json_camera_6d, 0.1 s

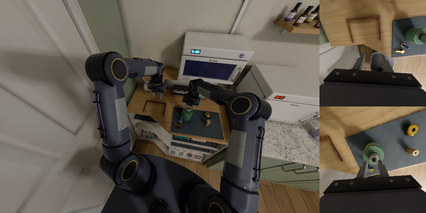R 216 11 804, 0 62 79, 93 29 -23, 31. L -18 -70 756, 0 62 78, 93 29 -23, 46. Base. Camera 786, 0 -62 -79
{"right": {"position": [0.216, 0.011, 0.804], "rotation": [0.372, -0.729, 0.574, 0.928, 0.292, -0.230], "gripper": 0.031}, "left": {"position": [-0.018, -0.070, 0.756], "rotation": [0.371, -0.729, 0.575, 0.929, 0.291, -0.231], "gripper": 0.046}, "base": [0.000, 0.000, 0.000]}

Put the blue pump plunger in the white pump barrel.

{"right": {"position": [0.194, 0.030, 0.793], "rotation": [0.372, -0.729, 0.575, 0.928, 0.292, -0.231], "gripper": 0.028}, "left": {"position": [-0.018, -0.070, 0.757], "rotation": [0.371, -0.730, 0.574, 0.929, 0.292, -0.230], "gripper": 0.046}, "base": [0.000, 0.000, 0.000]}
